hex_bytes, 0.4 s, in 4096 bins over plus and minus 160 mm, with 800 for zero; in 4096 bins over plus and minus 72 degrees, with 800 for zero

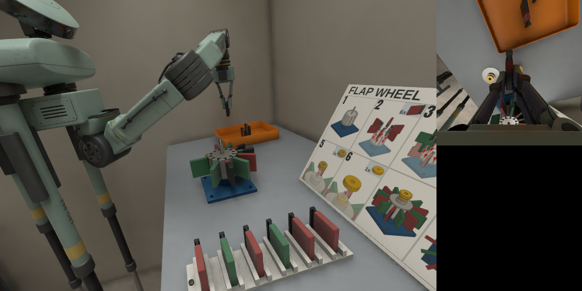R 19 136 871, -1 100 -1, 99 1 -13, 11. Base. Camera 349, -5 34 94, 99 14 0

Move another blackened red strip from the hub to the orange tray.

C528C6A8180480065AFFC800800800
